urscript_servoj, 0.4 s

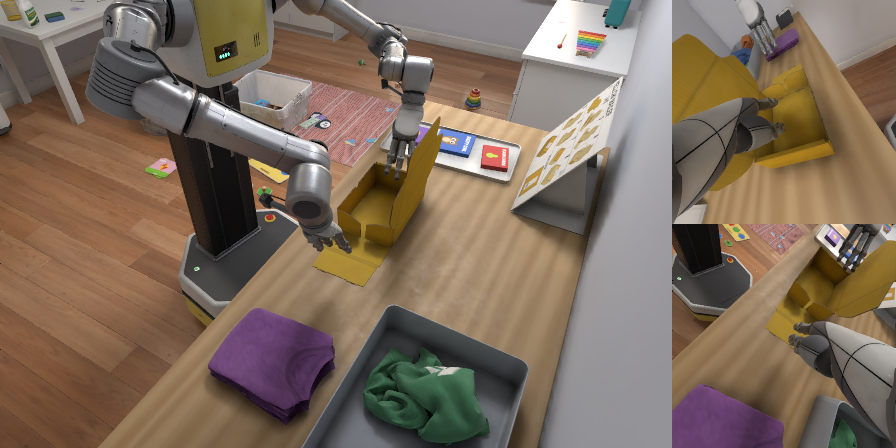R joints 86 56 -104 87 116 -54 -67, 660 -294 890, 8 -37 -93, -21 90 -38, 38, tips 30 105 101, 29 152 109, 5 166 110, -19 154 109. L joints 26 49 -35 122 62 -71 -5, 539 188 868, -5 4 -100, -47 88 5, 52, tips 26 -88 117, 36 -149 111, 6 -163 113, -24 -154 108. Torso joints 749. Base. Camera 1130 -756 1633, -48 55 -68, 75 66 0
servoj([1.5086, 0.9696, -1.8169, 1.5230, 2.0274, -0.9418, -1.1639]) # right
rq_move(162) # right
set_thumb([0.030, 0.105, 0.101]) # right
set_index([0.029, 0.152, 0.109]) # right
set_middle([0.005, 0.166, 0.110]) # right
set_ring([-0.019, 0.154, 0.109]) # right
servoj([0.4593, 0.8601, -0.6176, 2.1266, 1.0837, -1.2308, -0.0902]) # left
rq_move(127) # left
set_thumb([0.026, -0.088, 0.117]) # left
set_index([0.036, -0.149, 0.111]) # left
set_middle([0.006, -0.163, 0.113]) # left
set_ring([-0.024, -0.154, 0.108]) # left
set_torso([0.749])
set_base([0.000, 0.000, 0.0000])

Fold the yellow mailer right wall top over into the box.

servoj([1.5083, 0.9694, -1.8167, 1.5222, 2.0278, -0.9421, -1.1647]) # right
set_thumb([0.031, 0.105, 0.101]) # right
set_index([0.028, 0.154, 0.105]) # right
set_ring([-0.019, 0.157, 0.104]) # right
servoj([0.4828, 0.7856, -0.6565, 2.1745, 0.8971, -1.3505, 0.2244]) # left
set_thumb([0.026, -0.088, 0.116]) # left
set_index([0.037, -0.152, 0.107]) # left
set_base([0.000, 0.000, -0.0002])
